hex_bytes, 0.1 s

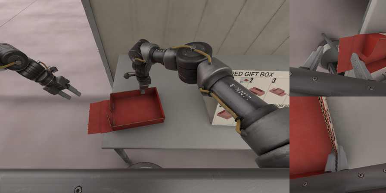R -12 608 463, 0 100 0, -18 0 98, 2. L -385 546 389, 43 90 0, 90 -43 -1, 66. Base. Head 0 55. Camera 1447, 0 82 57, 100 0 0

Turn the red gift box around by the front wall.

7E68077FE80781D8C0FF5800800800800800800660800800800800800
